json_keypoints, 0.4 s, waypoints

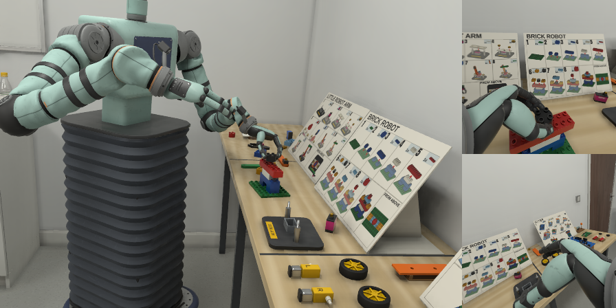R 489 -282 311, 25 80 -54, 95 -30 0, 81, tips 13 -10 103, 18 89 104, 3 89 106. L 483 94 115, 48 -50 -72, -72 -69 0, 27, tips 12 -19 105, 17 -58 106, 3 -58 105. Base. Camera 940 -1051 464, -45 85 -28, 88 48 7
{"right": {"points": [458.8, -378.1, 375.1, 441.1, -266.6, 310.4, 537.1, -296.7, 310.6], "thumb": [12.5, -10.4, 103.2], "index": [17.9, 89.0, 104.2], "middle": [3.1, 89.1, 105.5]}, "left": {"points": [424.9, 153.9, 200.6, 466.2, 77.3, 114.8, 499.9, 109.8, 114.7], "thumb": [12.3, -18.7, 104.6], "index": [17.5, -58.2, 105.5], "middle": [3.4, -58.0, 105.1]}, "base": [0.0, 0.0, 0.000]}

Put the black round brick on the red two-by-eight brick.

{"right": {"points": [458.8, -378.2, 375.2, 441.1, -266.7, 310.5, 537.1, -296.8, 310.7], "thumb": [12.6, -10.8, 103.5], "index": [17.9, 89.2, 104.1], "middle": [3.1, 89.3, 105.5]}, "left": {"points": [425.6, 153.1, 198.8, 471.6, 81.5, 112.7, 494.6, 103.5, 112.6], "thumb": [12.4, -26.5, 103.4], "index": [17.4, -53.7, 104.5], "middle": [3.7, -54.5, 104.0]}}
